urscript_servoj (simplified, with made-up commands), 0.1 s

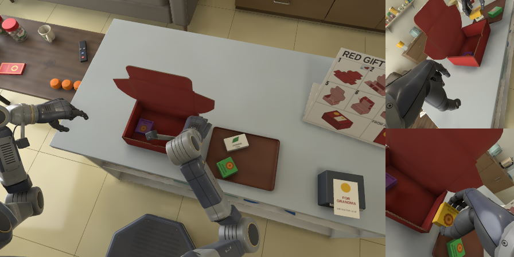R joints 35 44 -62 109 20 -96 39, 502 -134 134, 0 0 -100, 100 0 0, 54, tips 15 12 124, 21 81 126, 4 81 125, -13 81 122, -28 77 109. L joints 54 31 -28 107 59 -104 -41, 444 269 154, 10 -10 -99, -70 70 -15, 41, tips 15 -8 124, 15 -85 125, 7 -44 74, -10 -40 66, -21 -39 59. Torso joints 588. Base. Camera 202 -251 952, 37 14 -92, 26 -96 -4
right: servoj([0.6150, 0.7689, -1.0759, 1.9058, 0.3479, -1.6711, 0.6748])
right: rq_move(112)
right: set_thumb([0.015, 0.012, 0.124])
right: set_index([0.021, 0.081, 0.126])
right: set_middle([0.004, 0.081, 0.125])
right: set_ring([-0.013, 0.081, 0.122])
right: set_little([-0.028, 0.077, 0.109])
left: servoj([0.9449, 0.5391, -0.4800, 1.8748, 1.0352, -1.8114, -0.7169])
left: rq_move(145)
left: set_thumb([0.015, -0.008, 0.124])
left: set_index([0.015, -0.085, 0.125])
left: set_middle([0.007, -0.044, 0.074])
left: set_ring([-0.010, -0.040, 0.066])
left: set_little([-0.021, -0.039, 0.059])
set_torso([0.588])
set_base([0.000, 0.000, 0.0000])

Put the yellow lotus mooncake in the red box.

right: servoj([0.4301, 0.8252, -1.0672, 1.8150, 0.3146, -1.6820, 0.7981])
right: rq_move(152)
right: set_thumb([0.014, 0.023, 0.123])
right: set_index([0.021, 0.076, 0.125])
right: set_middle([0.004, 0.078, 0.125])
right: set_ring([-0.012, 0.080, 0.122])
left: servoj([0.9455, 0.5390, -0.4795, 1.8750, 1.0364, -1.8118, -0.7169])
left: rq_move(146)
left: set_middle([0.007, -0.043, 0.074])
left: set_ring([-0.010, -0.041, 0.066])
set_base([0.000, 0.000, 0.0002])
